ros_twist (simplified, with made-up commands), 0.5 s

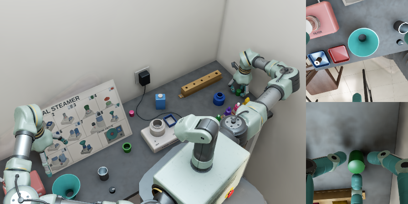R 275 -692 32, 0 0 -100, -77 -63 0, 37, tips 0 -27 147, 23 13 147, -23 13 147. L 515 286 284, 0 0 -100, 0 -100 0, 142, tips 0 82 147, 71 -41 147, -71 -41 147. Base. Camera -239 459 1378, 45 -45 -77, -72 -70 -2

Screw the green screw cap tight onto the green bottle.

right_twist: {linear: {x: 0.000, y: 0.000, z: 0.000}, angular: {x: 0.00, y: 0.00, z: 0.00}}
right_gripper: {position: 0.009}
right_thumb: {thumb_x: 0.000, thumb_y: 0.019, thumb_z: 0.000}
right_index: {index_x: -0.017, index_y: -0.011, index_z: 0.000}
right_middle: {middle_x: 0.014, middle_y: -0.007, middle_z: 0.000}
left_twist: {linear: {x: 0.000, y: 0.000, z: 0.000}, angular: {x: 0.00, y: 0.00, z: 0.00}}
left_gripper: {position: 0.142}
left_thumb: {thumb_x: 0.000, thumb_y: 0.000, thumb_z: 0.000}
left_index: {index_x: 0.000, index_y: 0.000, index_z: 0.000}
left_middle: {middle_x: 0.000, middle_y: 0.000, middle_z: 0.000}
cmd_vel: {linear: {x: 0.000, y: 0.000}, angular: {z: 0.000}}
